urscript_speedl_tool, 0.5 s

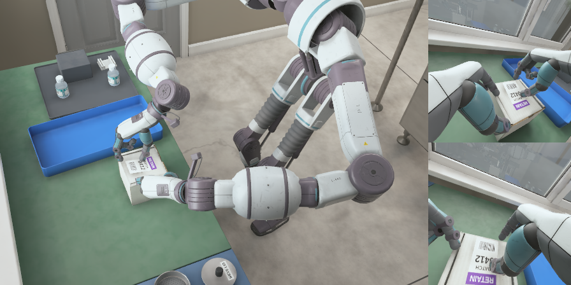R -211 1107 965, -10 98 -19, -98 -13 -16, 30, tips 21 22 153, 22 92 155, 9 54 93. L -123 1110 883, -12 66 74, 98 -3 19, 38, tips 21 -18 153, 21 -98 154, 9 -54 92. Base. Camera 1234, 4 73 68, 100 -5 0

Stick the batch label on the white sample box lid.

speedl(in_tool([-0.001, 0.005, -0.001, 0.00, 0.00, 0.00]), a=5) # right
rq_move(163) # right
set_thumb([0.001, -0.014, 0.000]) # right
set_index([0.000, 0.013, 0.000]) # right
set_middle([0.000, 0.000, 0.000]) # right
speedl(in_tool([0.000, 0.000, 0.000, 0.00, 0.00, 0.00]), a=5) # left
rq_move(175) # left
set_thumb([0.000, 0.000, 0.000]) # left
set_index([0.000, 0.000, 0.000]) # left
set_middle([0.000, 0.000, 0.000]) # left
set_base([0.000, 0.000, 0.000])
